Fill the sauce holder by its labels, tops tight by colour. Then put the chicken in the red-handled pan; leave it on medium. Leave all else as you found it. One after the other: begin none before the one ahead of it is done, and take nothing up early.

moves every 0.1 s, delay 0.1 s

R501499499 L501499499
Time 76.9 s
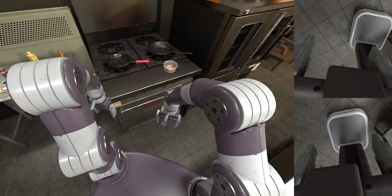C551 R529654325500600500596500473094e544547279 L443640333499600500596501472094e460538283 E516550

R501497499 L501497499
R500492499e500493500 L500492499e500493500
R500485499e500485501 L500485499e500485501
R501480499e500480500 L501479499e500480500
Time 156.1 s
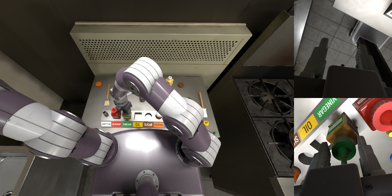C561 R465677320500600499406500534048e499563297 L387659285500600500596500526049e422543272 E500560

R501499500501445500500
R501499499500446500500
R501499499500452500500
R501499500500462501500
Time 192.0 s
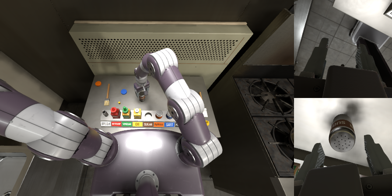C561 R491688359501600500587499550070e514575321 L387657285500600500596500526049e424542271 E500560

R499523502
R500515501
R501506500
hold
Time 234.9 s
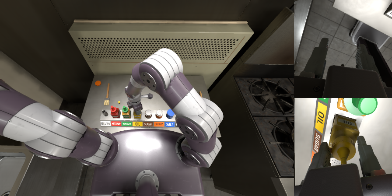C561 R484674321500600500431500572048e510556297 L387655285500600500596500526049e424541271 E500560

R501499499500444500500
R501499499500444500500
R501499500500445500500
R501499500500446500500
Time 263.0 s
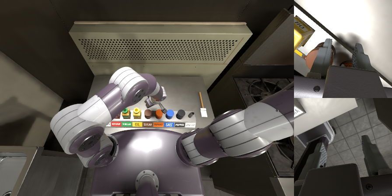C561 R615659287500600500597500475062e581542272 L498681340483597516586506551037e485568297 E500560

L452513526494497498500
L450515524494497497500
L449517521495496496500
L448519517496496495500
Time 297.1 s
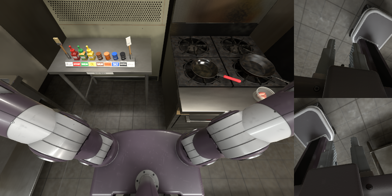C561 R616659287500600500597500475027e579543272 L387659285500600500596500526027e421544271 E500560

B508443499
B508439499
B508436499
B509434499
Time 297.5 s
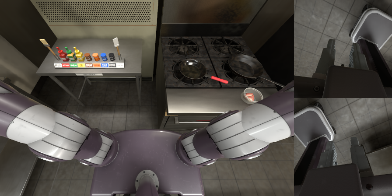C561 R615659287500600500597500475027e581543272 L387659285500600500596500526027e423544271 E500560

B509434499
B508435499
B507439499
B507444499
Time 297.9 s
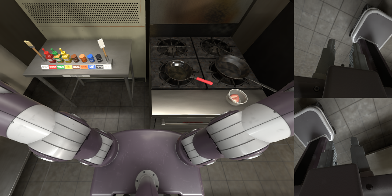C561 R615659287500600500597500475027e576543272 L386659285499600500596501526027e419544271 E500560

B507449499
B506456499
B505465499
B503474500
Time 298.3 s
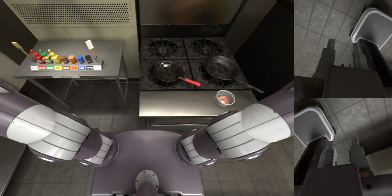C561 R615659287500600500597500475027e579543272 L386659285499600500596501526027e421544271 E500560

B502483500
B501492500
hold
hold
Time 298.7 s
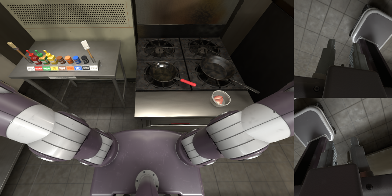C561 R615659287500600500597500475027e580543272 L386659285499600500596500526027e422544272 E500560

hold
hold
hold
R502502507500501500540e497505502 Le504503498
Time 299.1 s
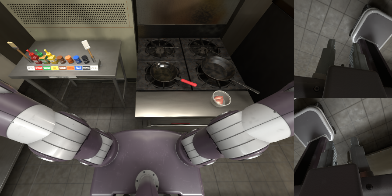C561 R615659287500600500597500475027e580543272 L387659285500600500596500526027e423544272 E500560

R503503516500502500540
R506505528501505499535
R510508540501509499500
R512511548501512499500
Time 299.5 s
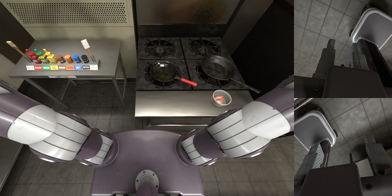C561 R619660302501600500594499465073e583546279 L387658285500600500596500526027e424543271 E500560

R513512553502514499500
R514512553503515499500
R514512552503516498500
R514511552503516499500
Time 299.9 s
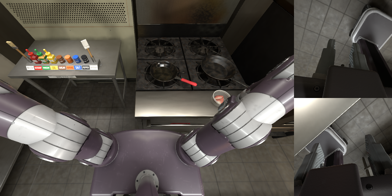C561 R623665322503600501585498447073e588554292 L387657285500600500596500526027e424544271 E500560

R515511552503515499500
R516510549503512499500
R516509543503510499500
R514506530503507499500
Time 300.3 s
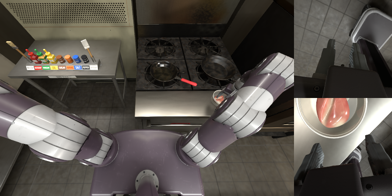C561 R630670343504600503573499431073e593565304 L387658285500600500596500526027e424544271 E500560

R511503517502503499500
R506501506
hold
R500499499
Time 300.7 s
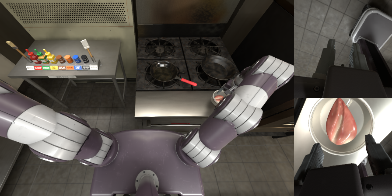C561 R633671348505600505571500430073e594569306 L387657285500600500596500526027e424544271 E500560

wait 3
R500499499
hold
hold
R502506502500501500500
R505514506
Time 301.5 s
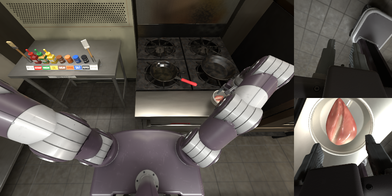C561 R633672348505600505571500429073e595570307 L387658285500600500596500526027e424544271 E500560

R505519507
R503520505
R501520501
R500520499
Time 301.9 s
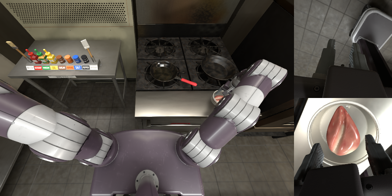C561 R635680350505600504570500429073e597577309 L387657285500600500596500526027e423543271 E500560

R499518499
R499515499501500500497
R500512499
R500510499
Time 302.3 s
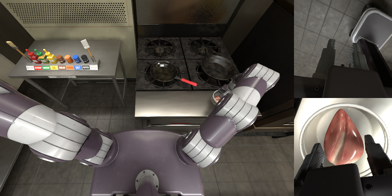C561 R635688351504600506570501429070e599582311 L387658285500600500596500526027e424544271 E500560

R500505500500500499497
R500500499
R500499498500500500497
R500499499
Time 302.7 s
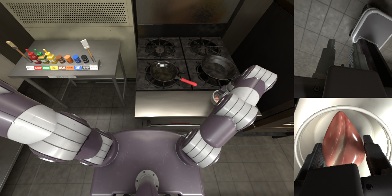C561 R635690350505600505570501429065e599583311 L387658285500600500596500526027e424544271 E500560

R500499499500500500497
hold
R500499499500500500497
hold
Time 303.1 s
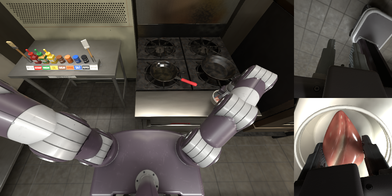C561 R635690350504600505570501429061e599583311 L387658285500600500596500526027e424544271 E500560

R500500499500501500497
hold
R500495499
R499488499
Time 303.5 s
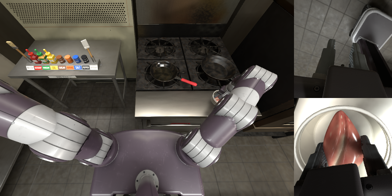C561 R635689350504600505570501428059e599583311 L387658285500600500596500526027e424544271 E500560

R500479500500500500497
R500472500500499500496
R499468499
R498466499
